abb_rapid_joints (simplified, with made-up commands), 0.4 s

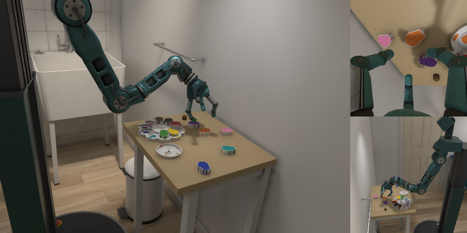R joints -12 18 106 -37 -80 -122, 577 37 886, 38 4 -93, -63 74 -23, 73, tips 0 -42 153, 43 25 152, -37 21 152. Torso joints 648. Base. Camera 127 -958 1344, 28 87 -41, 96 -28 7
MoveAbsJ [-12.4,17.7,105.6,-36.6,-79.8,-121.6], v10, fine, tool0;
g_MoveTo 73.2;
Set_thumb [0.0,-42.5,152.6];
Set_index [43.0,24.8,152.4];
Set_middle [-36.8,21.3,152.5];
Set_torso [648.2];
Set_base [0.0,0.0,0.0];

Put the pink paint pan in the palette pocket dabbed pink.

MoveAbsJ [-6.3,37.0,72.7,-31.3,-72.9,-129.2], v400, fine, tool0;
g_MoveTo 68.9;
Set_thumb [0.0,-43.2,152.7];
Set_index [36.8,21.5,152.4];
Set_middle [-37.3,21.0,152.4];
